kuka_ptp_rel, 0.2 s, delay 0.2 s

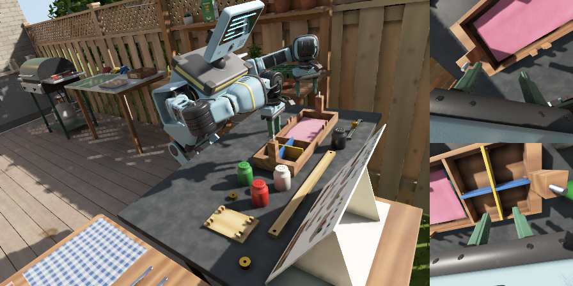R joints 131 34 -85 107 99 -97 73, 485 -128 925, 1 0 -100, 1 -100 0, 41. L joints 134 45 -82 109 103 -103 20, 478 209 969, 0 1 -100, -71 -70 0, 70. Torso joints 316. Base. Camera 966 -983 1425, -61 64 -47, 77 62 -17

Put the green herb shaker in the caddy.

R: PTP_REL {A1 0.20, A2 4.60, A3 0.96, A4 2.89, A5 0.62, A6 -1.06, A7 -1.58}
R: GRIP(51.5)
L: PTP_REL {A1 0.00, A2 0.07, A3 0.01, A4 0.05, A5 0.01, A6 0.01, A7 -0.02}
